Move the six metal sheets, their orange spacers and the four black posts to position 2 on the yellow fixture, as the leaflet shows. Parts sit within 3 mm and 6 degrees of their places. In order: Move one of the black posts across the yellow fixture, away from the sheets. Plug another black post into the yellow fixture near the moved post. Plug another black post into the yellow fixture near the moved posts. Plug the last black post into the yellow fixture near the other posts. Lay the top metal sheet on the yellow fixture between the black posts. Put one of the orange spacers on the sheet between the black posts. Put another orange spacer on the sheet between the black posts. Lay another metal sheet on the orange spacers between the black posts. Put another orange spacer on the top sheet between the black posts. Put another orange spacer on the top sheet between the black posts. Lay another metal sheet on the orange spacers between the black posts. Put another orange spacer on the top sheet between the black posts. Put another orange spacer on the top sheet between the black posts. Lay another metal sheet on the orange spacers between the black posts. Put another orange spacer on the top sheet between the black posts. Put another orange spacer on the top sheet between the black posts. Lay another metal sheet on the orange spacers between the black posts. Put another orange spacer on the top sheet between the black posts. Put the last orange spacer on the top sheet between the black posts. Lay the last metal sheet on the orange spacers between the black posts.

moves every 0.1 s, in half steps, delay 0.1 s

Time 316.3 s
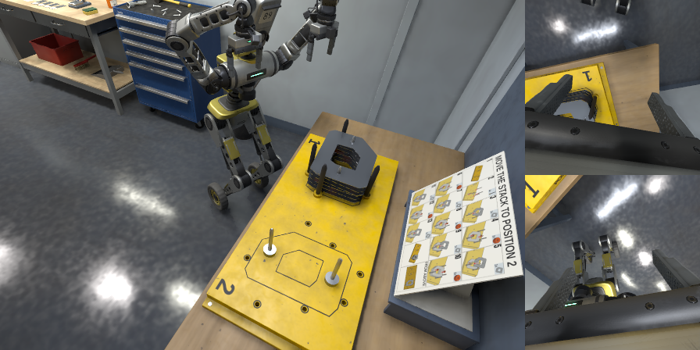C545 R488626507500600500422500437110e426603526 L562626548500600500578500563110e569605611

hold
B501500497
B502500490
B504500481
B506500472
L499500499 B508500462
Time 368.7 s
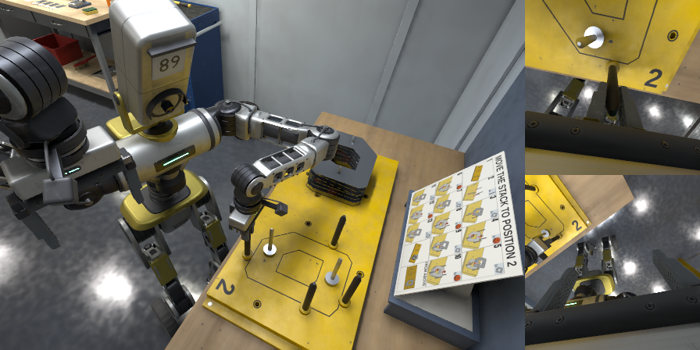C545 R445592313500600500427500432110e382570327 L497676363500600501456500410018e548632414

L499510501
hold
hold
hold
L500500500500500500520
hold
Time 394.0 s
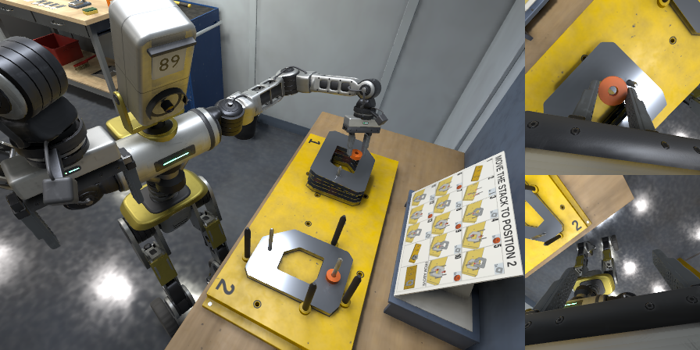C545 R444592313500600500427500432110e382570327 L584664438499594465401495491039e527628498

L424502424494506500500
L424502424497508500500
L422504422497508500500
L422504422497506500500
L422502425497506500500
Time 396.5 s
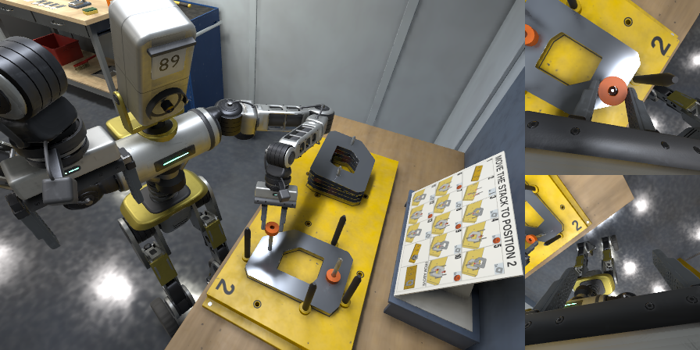C545 R444592313500600500427500432110e382570327 L514676369495591459401500511039e552638453

L500578500e494528508
L500582500e494526508
L500576500
L500554500
L499532501501502499514
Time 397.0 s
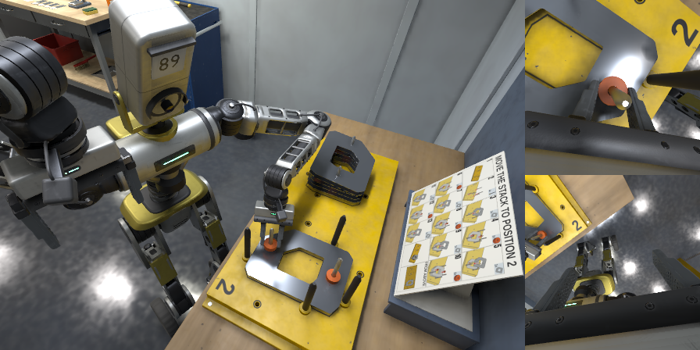C545 R444592313500600500427500432110e382570327 L514697369495591460401500511039e550645455

L499514501
L500504500
hold
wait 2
L500482500
L500462500
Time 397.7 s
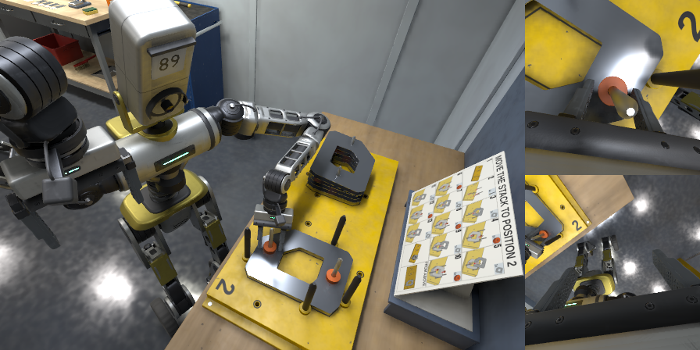C545 R444592313500600500427500432110e382570327 L514699369495592460401500512053e550647455

L501434499
L500412500
L500402500
L503404506500500500505
L518424533503502500500
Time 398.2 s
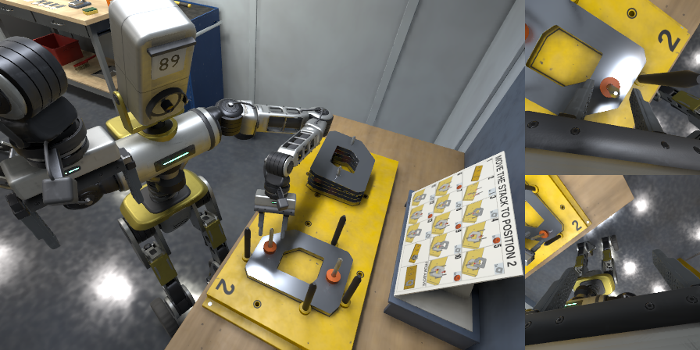C545 R444592313500600500427500432110e382570327 L514680369496592460401500511053e552640453

L537450565508506500500
L548474585513510499500
L551492591514510500503
L552500592514510500500
L551502593514510500503
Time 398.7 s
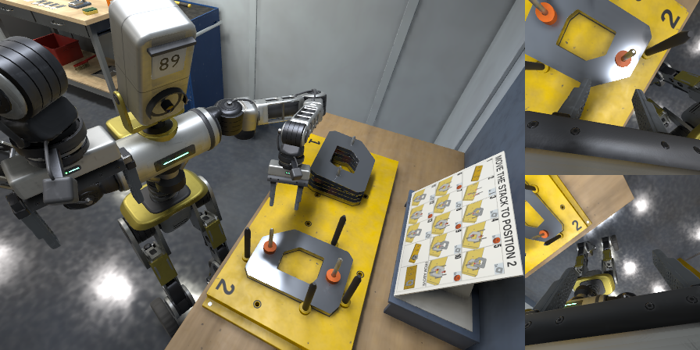C545 R444592313500600500427500432110e382570327 L524668386494594467402500517061e547633471

L552502595516510499500
L554502593516510499500
L552502592514510500500
L552502592514510500505
L551502593514510500500e458496542
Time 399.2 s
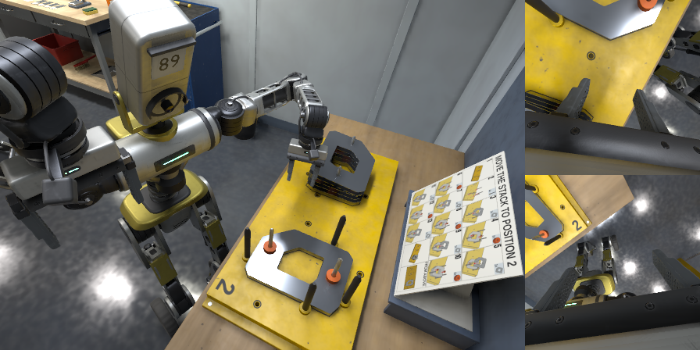C545 R444592313500600500427500432110e382570327 L538668412492598480404497527064e533629493

L551502593514510497500e459500535
L552502592514510497500
L554504593514510500503
L554506593513510499500
L552506592513510499500
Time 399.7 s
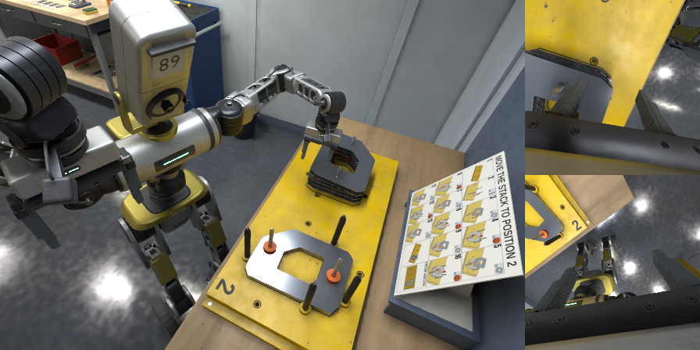C545 R444592313500600500427500432110e382570327 L552669438491599493407493535072e521628502

L552506589513508499500
L549508583513508499500e489502508
L537508565510506499500
L524506541507504499500
L513502518
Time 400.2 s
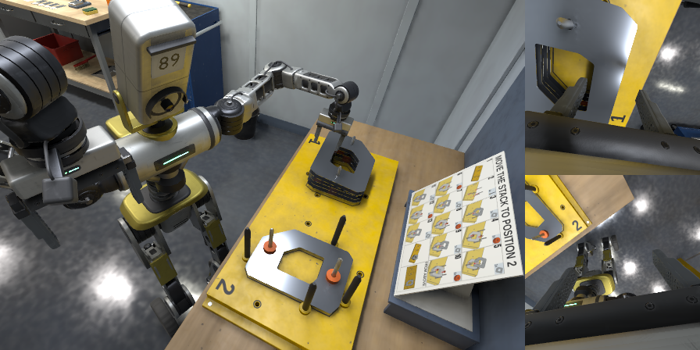C545 R445592313500600500427500432110e381569327 L565670461491600504409490541072e516627506

L504500504
hold
L500500500
L500502500
L503514500
L503528500499500499500
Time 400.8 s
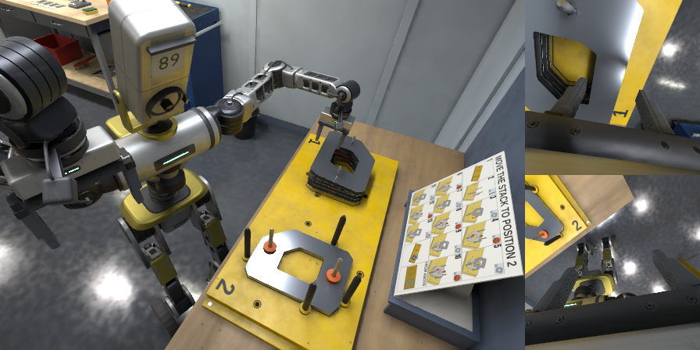C545 R444592313500600500427500432110e381569327 L567671463491599506410490542072e516626506

L501548499
L500562500
L500552500
L500532500
L500516500
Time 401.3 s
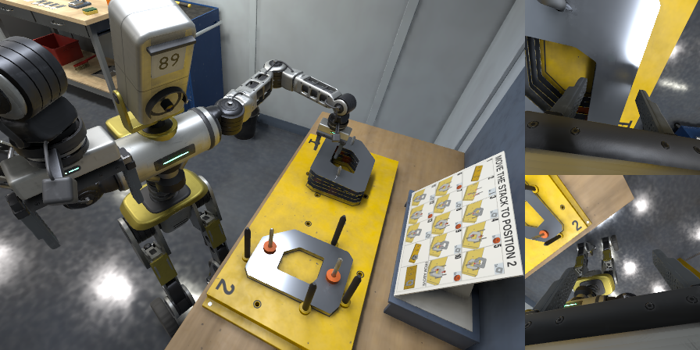C545 R445592313500600500427500432110e381569327 L567683463492600505410490542072e516626506

hold
hold
L500500500501500499468
hold
hold
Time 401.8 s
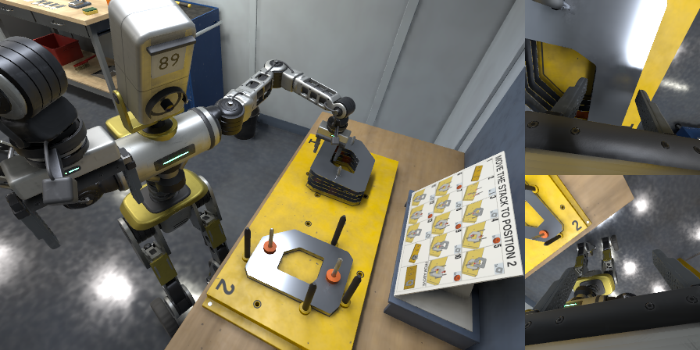C545 R444592313500600500427500432110e381569327 L567685463492600506410491542057e516626506

hold
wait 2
L500482500
L500460500
L500430500e500508500
L499410493499498499500
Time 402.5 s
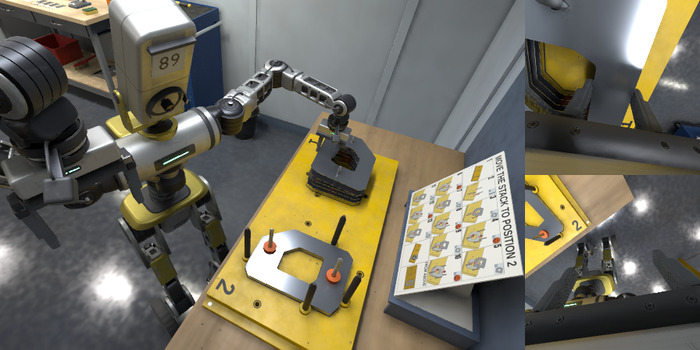C545 R445592313500600500427500432110e381569327 L567681463492600506410490542053e516625506

L492416463499488499500
L483436432499476496500e528484480
L476464411497470494500e533482476
L472486401496466493500
L472496398496464493500
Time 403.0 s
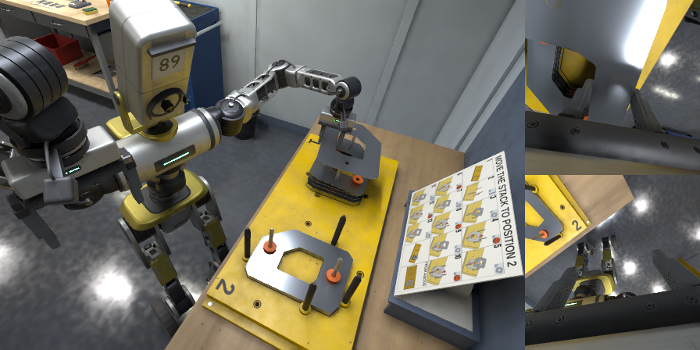C545 R444592313500600500427500432110e382570327 L564663451494600504404493527053e521624502

L473500400496464493500
L473500400496464496500
L473500400497464497500
L472500398497464497500
L470498400499464499500e559522412
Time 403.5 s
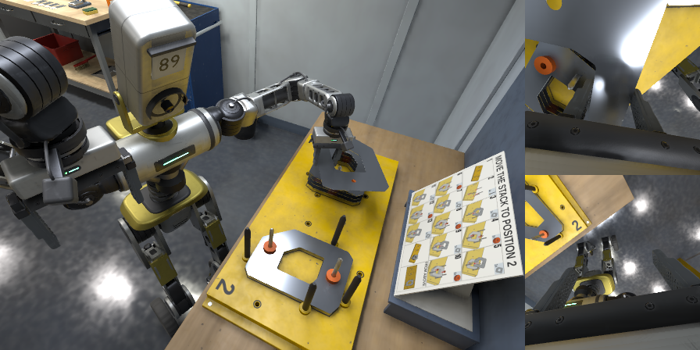C545 R444592313500600500427500432110e382570327 L556662423498600500400498493053e537631488

L470498400500464500500
L473498400499464499500e544508400
L470500400499464499500e534492407
Re499498499 L470500400500464500500e526474410
Re499502499 L470500400500462500500e518462411
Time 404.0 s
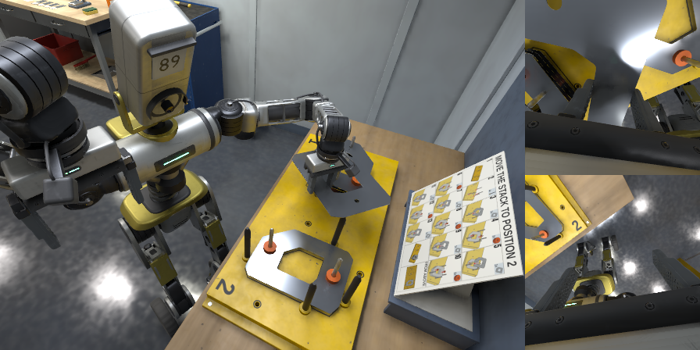C545 R445592313500600500427500432110e382569327 L548662395499600500409499459053e550634462

L472500401499462499500e510458411
L472498401500464497500e504470408
L472498401499464499500e497484398
L470502400500464500500e490488400
L470506400500464500500
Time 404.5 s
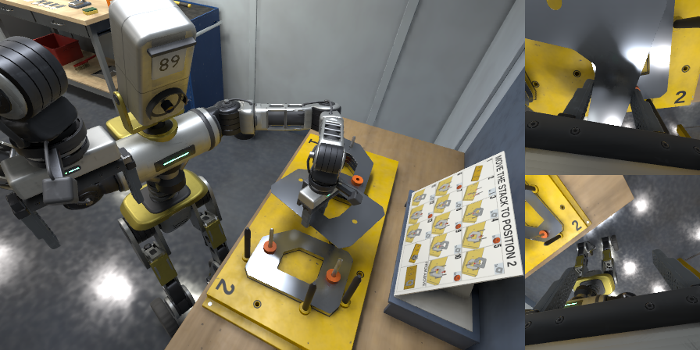C545 R444592313500600500427500432110e382570327 L540662367500600500429499430053e553626436

L472510401499464499500
L475512407499466499500
L480512429500474500500
L486508455500484500500
L493504479
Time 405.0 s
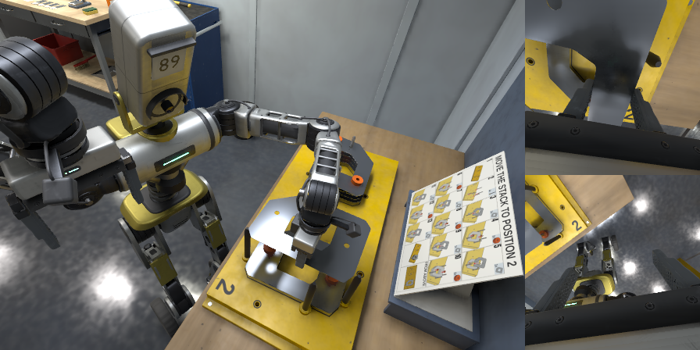C545 R444592313500600500427500432110e382570327 L533665342500600500455500411053e546624412

L499500496500498500500
L501500501
hold
L500502500
L501516501501500499500
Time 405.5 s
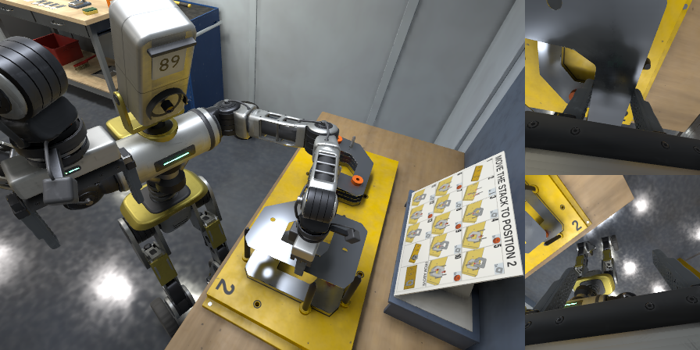C545 R445592313500600500427500432110e382570327 L532666339500600499458499409053e545625409

L500534503504500499500
L501550501
L500560500
L500564500
L500568503
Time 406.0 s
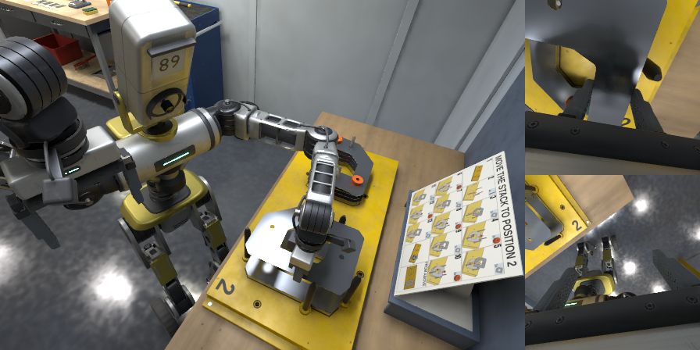C545 R444592313500600500427500432110e382570327 L532676339500600501458501409053e546629409

L499578501
L500584500
L500568500
L500542500499500499517
L500518500
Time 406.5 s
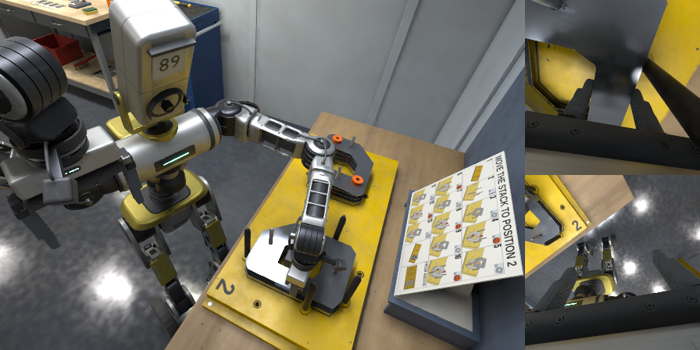C545 R445592313500600500427500432110e382570327 L532697339500600501458501409053e545639410

hold
hold
hold
hold
L500482500
L500460500
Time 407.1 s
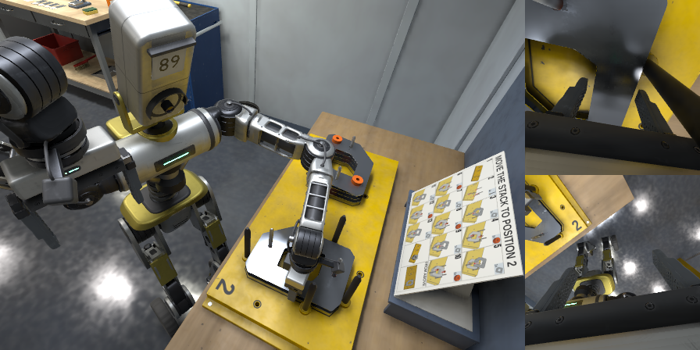C545 R444592313500600500427500432110e382570327 L532699339501600500458501409070e545640410

L500432500
L500408500
L500396500
L500398503501500501503
L511406517500502500500
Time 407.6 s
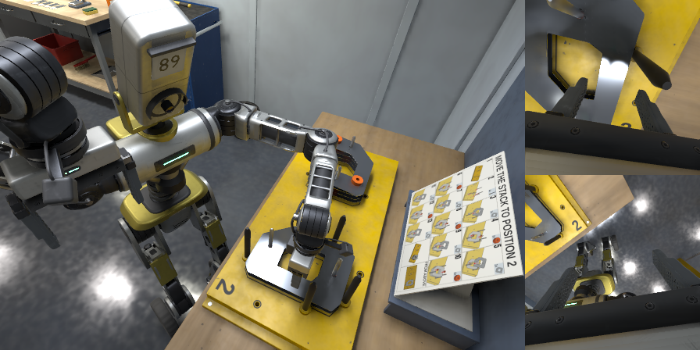C545 R444592313500600500427500432110e382570327 L532676339501600500458500409070e546631410

L524420535497506497494
L540450562496510496500
L552478581494512494497
L558494586496512493500
L559500588496512493500
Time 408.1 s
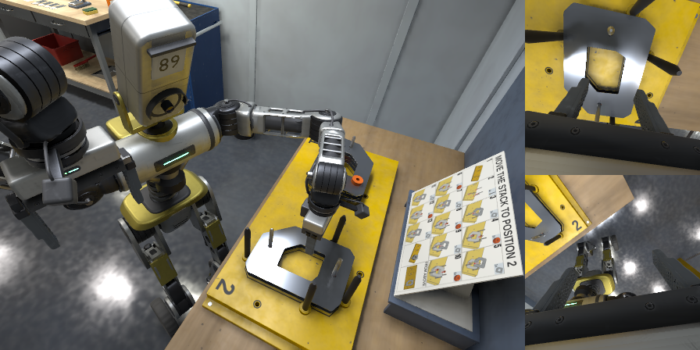C545 R444592313500600500427500432110e382570327 L542662354504600496451499413066e550624423

L558502589494512494500
L556500588494512494496
L556500588496512493500
L556500588496512493500
L558500589496512493500
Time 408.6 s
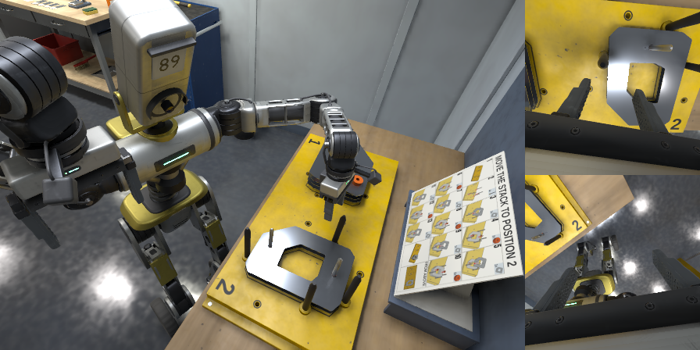C545 R444592313500600500427500432110e382570327 L558662379510599490441498420062e552627451

L558500589494512494496
L556502588494512494500
L558504586496512493500
L558508586496512493500
L556512588494512494500
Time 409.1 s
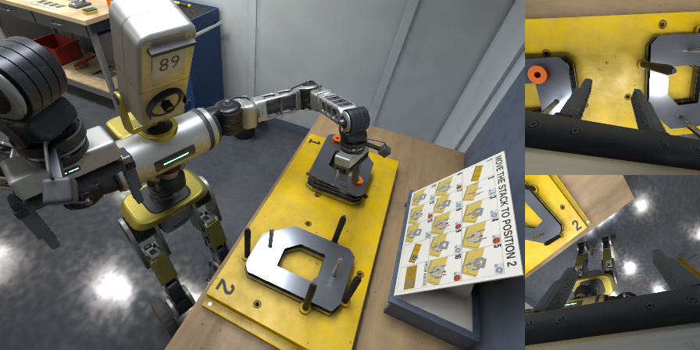C545 R444592313500600500427500432110e382570327 L574662403515597483431498427058e545630476

L556516588494512494500
L555518586496512493503
L554522585497510494500
L551524579496510496495
L540520559496508496500
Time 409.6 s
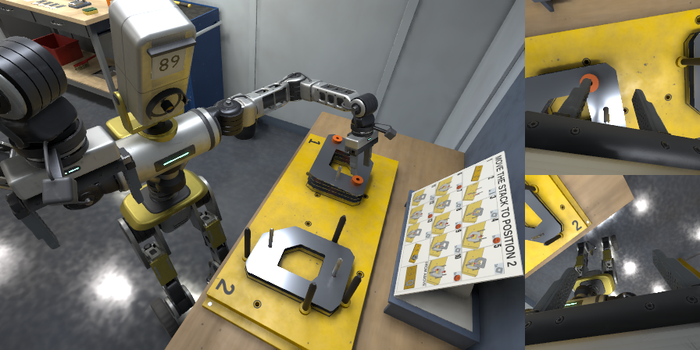C545 R444592313500600500427500432110e382570327 L589667427517596477424498435061e534631492

L525512540499504496500
L513506518
hold
hold
hold
hold
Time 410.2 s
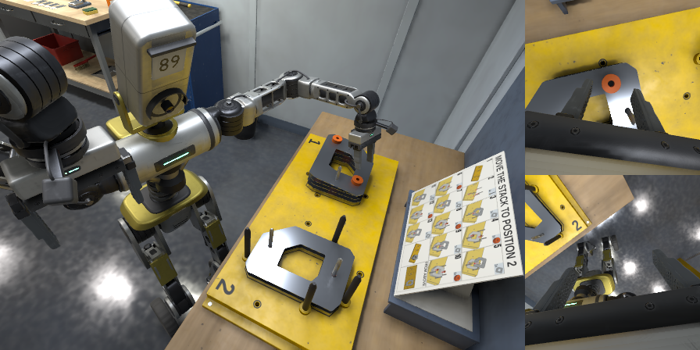C545 R444592313500600500427500432110e382570327 L594670435518595475422499437056e530630495

hold
L497518497497500500500
L493538496
Re499500499 L496566499499500501500e493508507
L499582499
L500570500
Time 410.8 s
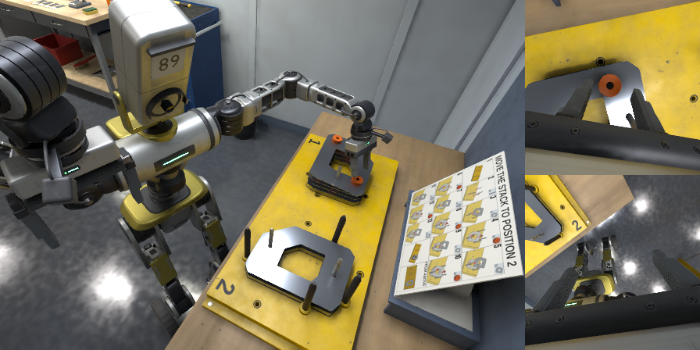C545 R444592313500600500427500432110e382570327 L593681434518595474422497437056e529631496

L499546501
L500520500
L500506500
hold
L500500500500500500470
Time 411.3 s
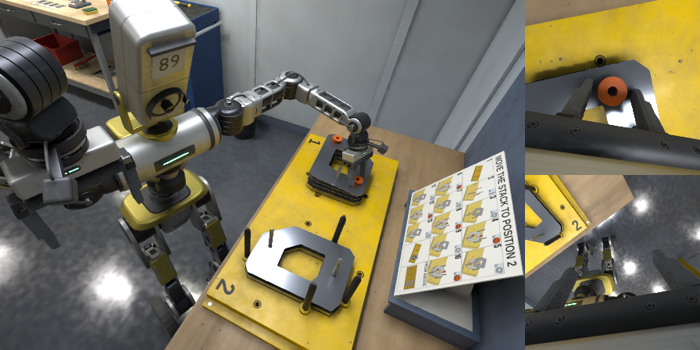C545 R444592313500600500427500432110e382570327 L593689434518595474422497437056e529631496

hold
hold
hold
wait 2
L500480500
L500458500
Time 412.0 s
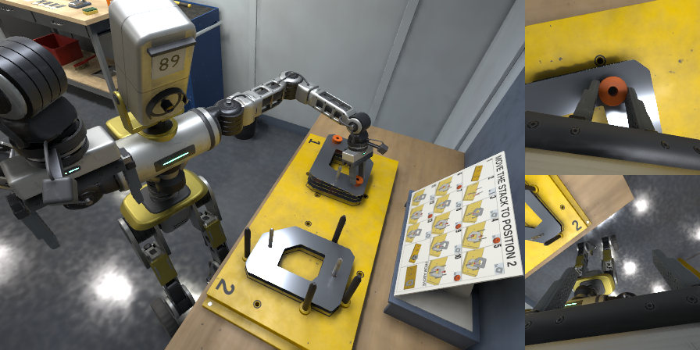C545 R444592313500600500427500432110e382570327 L593689434518595474422497437038e529631496

L497428497
L494406489
L487404467500502500500
L479418442499504499500
L470444419499504499500
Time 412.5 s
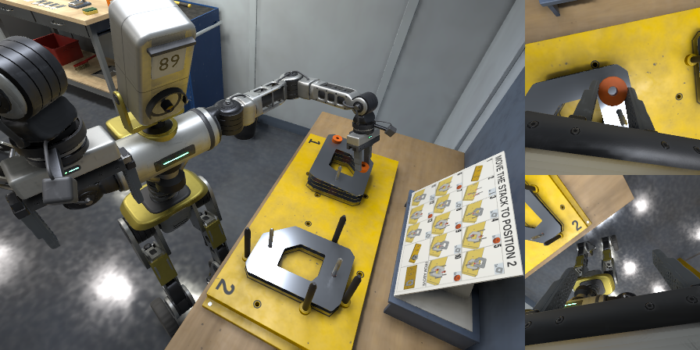C545 R444592313500600500427500432110e382570327 L591667429518595473421497438038e531631495

L463468404499506499500
L460486398497506497500
L459496397497506497500
L459500397497506497500
L459500397497506497500e533494439
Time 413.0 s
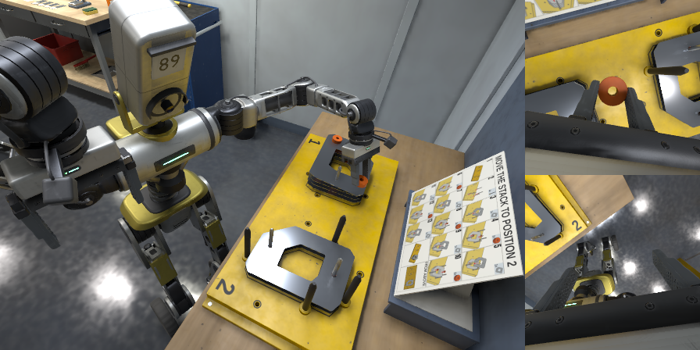C545 R444592313500600500427500432110e382570327 L580661402519594471418498442038e540630483

L459500397496506499500e534492432
L460498398496506499500e531492426
L459500397497506497500e528492421
L460498395497506497500
L459500397497506497500
